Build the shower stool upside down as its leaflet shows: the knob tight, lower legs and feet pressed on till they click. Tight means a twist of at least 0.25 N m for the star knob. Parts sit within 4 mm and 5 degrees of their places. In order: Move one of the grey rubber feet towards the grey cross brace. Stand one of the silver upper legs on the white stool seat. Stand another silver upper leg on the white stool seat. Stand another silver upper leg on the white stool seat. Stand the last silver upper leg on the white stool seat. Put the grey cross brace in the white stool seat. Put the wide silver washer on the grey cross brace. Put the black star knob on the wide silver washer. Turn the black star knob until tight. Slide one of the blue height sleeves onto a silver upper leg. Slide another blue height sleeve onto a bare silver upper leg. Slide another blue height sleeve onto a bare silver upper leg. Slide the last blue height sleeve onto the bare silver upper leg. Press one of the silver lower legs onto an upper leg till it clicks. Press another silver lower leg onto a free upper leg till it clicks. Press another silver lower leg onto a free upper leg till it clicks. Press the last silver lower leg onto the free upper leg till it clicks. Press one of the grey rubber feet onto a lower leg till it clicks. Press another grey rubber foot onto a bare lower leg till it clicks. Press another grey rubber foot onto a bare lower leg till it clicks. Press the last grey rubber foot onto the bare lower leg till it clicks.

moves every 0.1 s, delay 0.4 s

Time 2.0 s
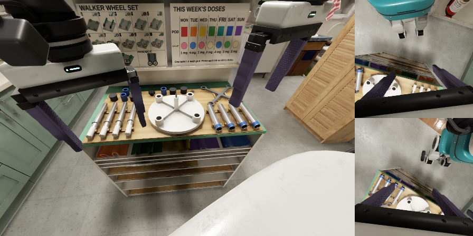C544 R550547316500600500413500451128e616503290 L465559295500600500413500451128e409497245 E471544

hold
E502490
E509465
E517432
E523405
E526395
E524404
E517432
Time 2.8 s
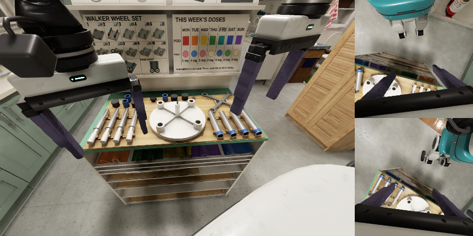C537 R553549314500600500412500453128e618506286 L467561295500600500412500453128e410500247 E472537

hold
hold
hold
hold
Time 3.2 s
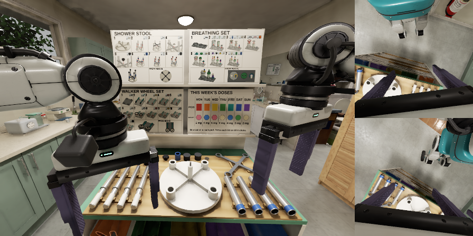C515 R560558307500600500408500462128e623515273 L473570296500600500408500462128e412509254 E478515

hold
hold
hold
B500500495
B501500484
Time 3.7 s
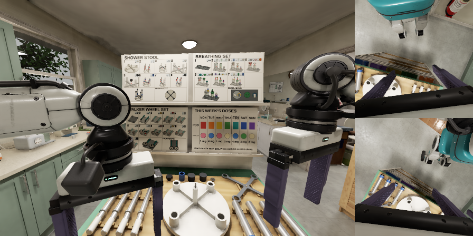C510 R562560306500600500407500464128e624517271 L475572297500600500407500464128e412511256 E479510

B503500469
R501500500 B504500454
L501500501 B505500442
R501500499 B505500435
L501500500 B505499432
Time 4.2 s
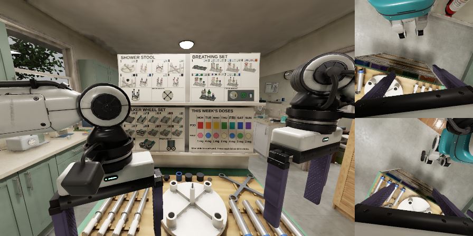C510 R562560306500600500407500464128e623517272 L475572297500600500407500464128e412511255 E479510

R501500500 B505499433
B505500437
B505500445
B504500457
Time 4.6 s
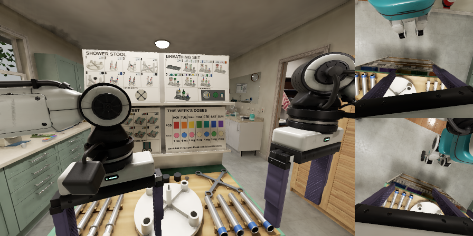C510 R562560306500600500407500464128e624517271 L475572297500600500407500464128e413511256 E479510

R499500500 B502500471
B501500487
R498500500 L499500499 B506500498
B518500502
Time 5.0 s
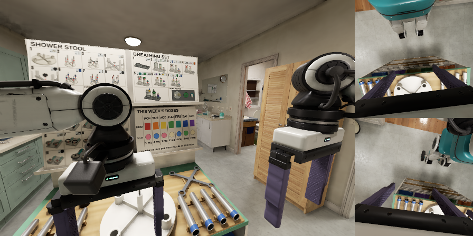C510 R562560306500600500407500464128e624517271 L475572297500600500407500464128e413511256 E479510

B532500503
B545500503
L499501502 B554500503
B558500503
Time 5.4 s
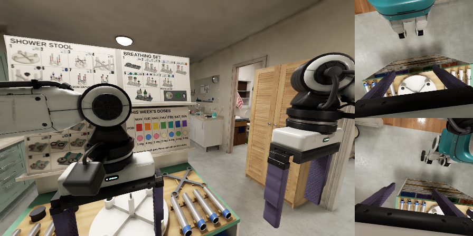C510 R562560307500600500407500464128e624517272 L475572298500600500407500464128e412511257 E479510

B558500504
B553500504
B545500503
B533500502
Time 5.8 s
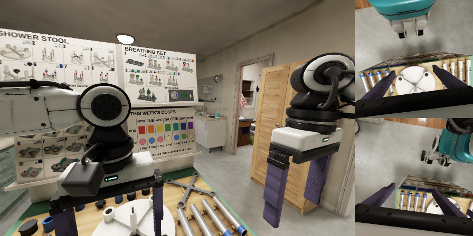C510 R562560306500600500407500464128e625517268 L475572297500600500407500464128e414511253 E479510

R501499498 B519500501
hold
hold
hold
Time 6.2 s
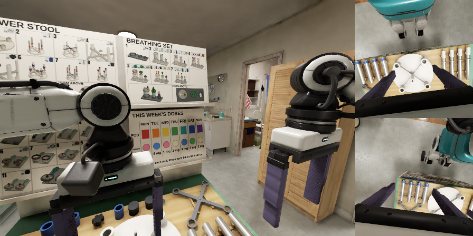C510 R562560306500600500407500464128e625517269 L475572297500600500407500464128e413511254 E479510

hold
hold
hold
hold
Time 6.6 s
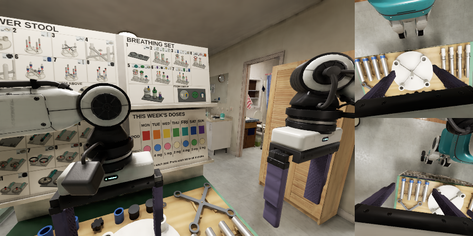C510 R562560306500600500407500464128e624517271 L475572297500600500407500464128e412511257 E479510

E503505
E514526
E531557
E547588
E555604
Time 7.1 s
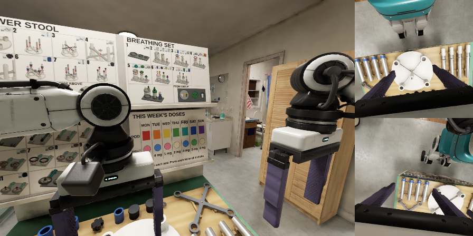C510 R562560306500600500407500464128e624517271 L475572297500600500407500464128e412511256 E479510

E554601
E542578
hold
hold
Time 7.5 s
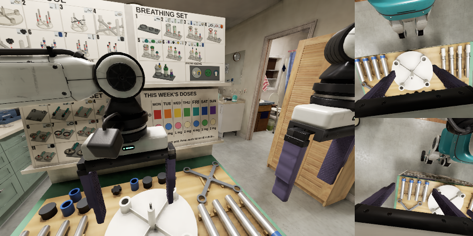C521 R570555299500600500403500474128e628512258 L483568300500600500403500474128e416506265 E485521

hold
hold
hold
hold
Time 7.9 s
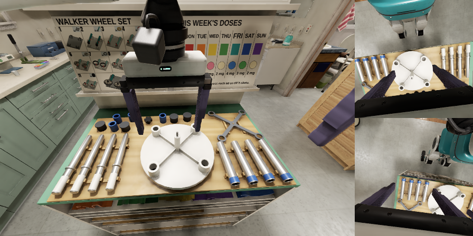C543 R584547286500600500400500494128e632503233 L498559304500600500400500494128e426498284 E497543

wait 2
R500500501500502501500
R501501502501504502500
R503502504502507503500
R504503506502511504500e503506495
R504504509502515505500e503506493
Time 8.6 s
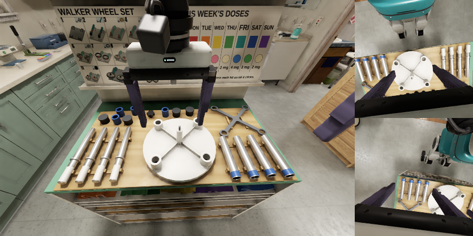C544 R584547286500600500400500495128e632503233 L498559304500600500400500495128e426498285 E497544

R505505511502518507500e505510493
R506507512502520508500e506514494
R506508515502522509500e507517494
R505509517502524511500e507520494
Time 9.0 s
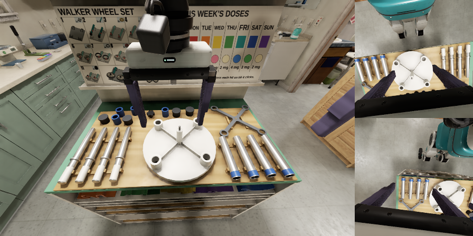C544 R585547287495600502400495506128e633506231 L498559304500600500400500495128e426498285 E497544

R504510519501526512500e508523495
R503512521500526513500e507523498
R501514523499527514500e506524500
R499514524498527514500e505525503
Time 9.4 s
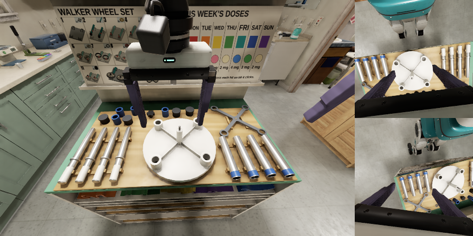C544 R587550293485599508408483535128e635512229 L498559304500600500400500495128e426498285 E497544

R497515526497527515500e504526507
R493515528495526515500e503524511
R490515529494525515500e502521514
R487516529493524515500e500519516
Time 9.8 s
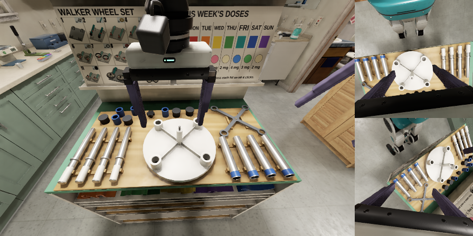C544 R589556302470594517435467568128e638522228 L498559304500600500400500495128e426498285 E497544

R483514530493522514500e499519517
R481514530493521513500e498514520 Le500497500
R479513529492520512500e497510520 Le500499499
R477511528492519511500e496508523
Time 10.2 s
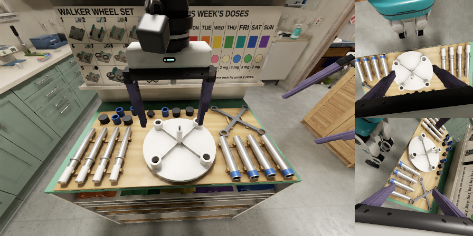C544 R586562314457587525475462589128e640533233 L498558304500600500400500495128e426497285 E497544

R476510526492517509500e495505523
R477509524492515507500e495501522
R479508522493514506500e495497520
R480507520494513505500e494497519
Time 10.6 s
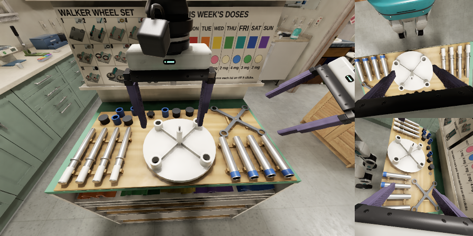C544 R576569329449580530516474595128e638541244 L498559304500600500400500495128e426497285 E497544

R482506518495512504500e495496516
R484505515496511504500e495495514
R487503513496509503500e495495513
R489503511497507502500e496496511
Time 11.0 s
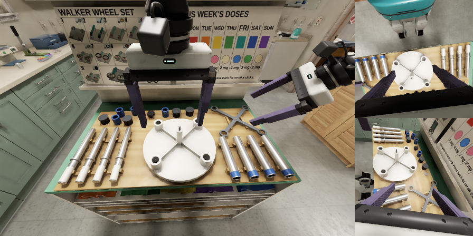C544 R567573338447579532537487592128e636541252 L498559304500600500400500495128e426497285 E497544

R491502509498506501500e497496508
R494502507499505501500e497496507
R496501505499504501500e498496504 Le500499499
R498501503
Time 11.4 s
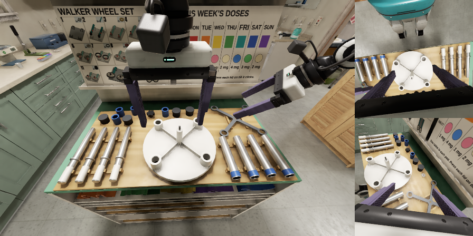C544 R560575345449579534552497585128e633539259 L498558304500600500400500495128e426497285 E497544

hold
hold
hold
hold
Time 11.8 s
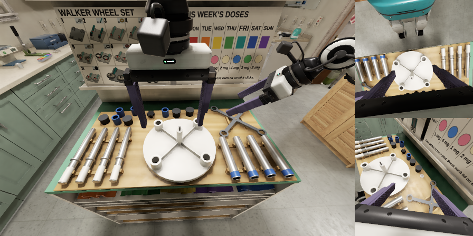C544 R557576348450579536559500581128e632538262 L498559304500600500400500495128e426497285 E497544

R497501502 L499502504501500500500
R492504504 L497505510503500499500
R481510510 L492511522507500497500
R470516516 L487517534512500496500
R464521520 L484521543515501496500
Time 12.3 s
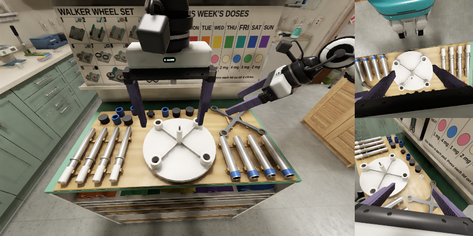C544 R556576349450579537559500581128e631537263 L498559305500600501400500495128e426497285 E497544

R462523521500500499460 L483521546516502495460
R461523522500500500460 L482519546517503495460
R460524522500501500460 L482517543518504496460
R460524522e470506528 L483515540518504496460
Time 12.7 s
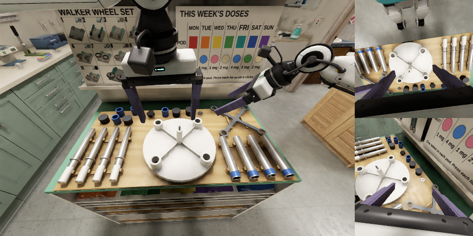C544 R547581354450579536559500581128e628538269 L494564316504599514400505495128e421499285 E497544

R461523523501500500460e468507526 L483512537518505496460
R461523523501500500470e465509525 L483509533518506496460
R462524522e464511522 L484507530517506496469
R465524520e466510518 L485505526517507497500
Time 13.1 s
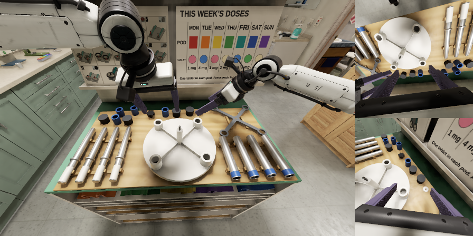C544 R527593365451579536559501580093e612543286 L486574338513590541401512504088e407509283 E497544

R471523517 L486502522517508498500
R481516512 L486501517516508499500e478514486
R491508507 L486499514516508499500
L488497510516509499500
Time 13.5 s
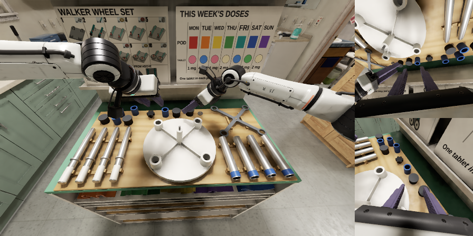C544 R511604374451579536559500581063e596547296 L479577351523576561403515518044e396516279 E497544

R500501500 L488497507516510500500
L487496504516510501500
L487496502515510502500
L488495499515510503500
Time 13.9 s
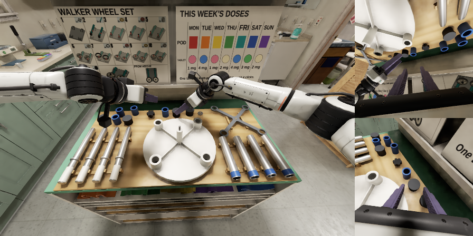C544 R505609377451579536559500580063e590549299 L473577357531561573406511531044e388521274 E497544

L488495496515510504500
L487497494514511504500
L486498492513511505500
L485499490513511506500
